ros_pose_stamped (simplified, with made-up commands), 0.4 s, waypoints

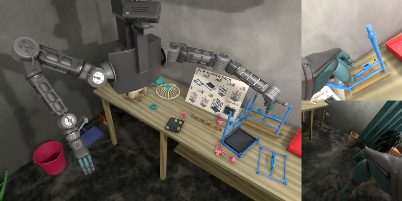R 288 -445 250, 0 0 -100, 100 0 0, 96, tips 15 -12 123, 21 106 124, 4 106 125, -13 107 122. L 540 683 186, 0 1 -100, 31 -95 -1, 25, tips 15 -27 124, 24 -67 125, 6 -67 125, -10 -40 66. Base. Camera 945 -468 1078, -66 40 -63, 54 84 -3
right_pose: {position: {x: 0.2878, y: -0.4454, z: 0.2497}, orientation: {x: -0.707, y: -0.707, z: 0.000, w: 0.000}}
right_gripper: {position: 0.0960}
right_thumb: {thumb_x: 0.0149, thumb_y: -0.0120, thumb_z: 0.1231}
right_index: {index_x: 0.0211, index_y: 0.1056, index_z: 0.1242}
right_middle: {middle_x: 0.0039, middle_y: 0.1063, middle_z: 0.1253}
right_ring: {ring_x: -0.0126, ring_y: 0.1067, ring_z: 0.1216}
left_pose: {position: {x: 0.5395, y: 0.6826, z: 0.1858}, orientation: {x: -0.987, y: -0.159, z: 0.001, w: 0.004}}
left_gripper: {position: 0.0250}
left_thumb: {thumb_x: 0.0151, thumb_y: -0.0269, thumb_z: 0.1245}
left_index: {index_x: 0.0237, index_y: -0.0666, index_z: 0.1254}
left_middle: {middle_x: 0.0065, middle_y: -0.0672, middle_z: 0.1252}
left_ring: {ring_x: -0.0100, ring_y: -0.0402, ring_z: 0.0661}
base: {forward: 0.0000, left: 0.0000, turn_left: 0.000}

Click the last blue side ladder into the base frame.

right_pose: {position: {x: 0.2877, y: -0.4456, z: 0.2497}, orientation: {x: -0.707, y: -0.707, z: 0.000, w: 0.000}}
left_pose: {position: {x: 0.5399, y: 0.6811, z: 0.1556}, orientation: {x: -0.988, y: -0.154, z: -0.003, w: 0.001}}
left_gripper: {position: 0.0163}
left_thumb: {thumb_x: 0.0152, thumb_y: -0.0333, thumb_z: 0.1236}
left_index: {index_x: 0.0236, index_y: -0.0624, index_z: 0.1250}
left_middle: {middle_x: 0.0065, middle_y: -0.0631, middle_z: 0.1247}
left_ring: {ring_x: -0.0100, ring_y: -0.0404, ring_z: 0.0657}
